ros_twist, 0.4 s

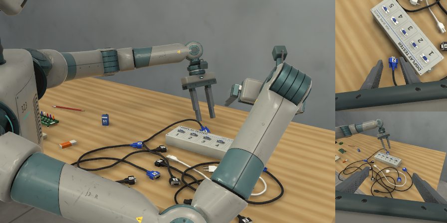R 677 -3 354, -1 86 -52, 96 -13 -23, 128. L 636 579 78, 16 -35 -92, -91 -42 0, 50. Camera 413 -1025 780, 4 92 -39, 100 -5 -2

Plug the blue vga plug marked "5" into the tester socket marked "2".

right_twist: {linear: {x: -0.001, y: -0.001, z: 0.090}, angular: {x: 0.00, y: 0.00, z: 0.00}}
right_gripper: {position: 0.128}
left_twist: {linear: {x: 0.001, y: 0.000, z: 0.090}, angular: {x: 0.00, y: 0.00, z: 0.00}}
left_gripper: {position: 0.050}
